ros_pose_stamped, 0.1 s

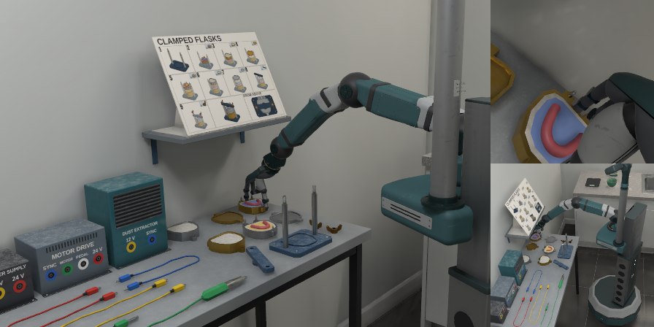R 746 274 29, 0 2 -100, 95 32 1, 57, tips 14 -2 125, 15 95 126, 6 45 63. Base. Camera -972 971 615, 91 -35 -23, -37 -93 -4
pose: {position: {x: 0.7461, y: 0.2738, z: 0.0293}, orientation: {x: -0.582, y: -0.813, z: -0.009, w: 0.007}}
gripper: {position: 0.0569}
thumb: {thumb_x: 0.0141, thumb_y: -0.0020, thumb_z: 0.1249}
index: {index_x: 0.0153, index_y: 0.0948, index_z: 0.1256}
middle: {middle_x: 0.0062, middle_y: 0.0451, middle_z: 0.0631}
base: {forward: 0.0000, left: 0.0000, turn_left: 0.000}

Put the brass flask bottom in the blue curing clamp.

pose: {position: {x: 0.7284, y: 0.2752, z: 0.0560}, orientation: {x: -0.579, y: -0.816, z: -0.009, w: 0.008}}
gripper: {position: 0.0420}
thumb: {thumb_x: 0.0163, thumb_y: 0.0408, thumb_z: 0.1217}
index: {index_x: 0.0180, index_y: 0.0523, index_z: 0.1214}
middle: {middle_x: 0.0062, middle_y: 0.0451, middle_z: 0.0630}
base: {forward: 0.0002, left: 0.0000, turn_left: 0.000}
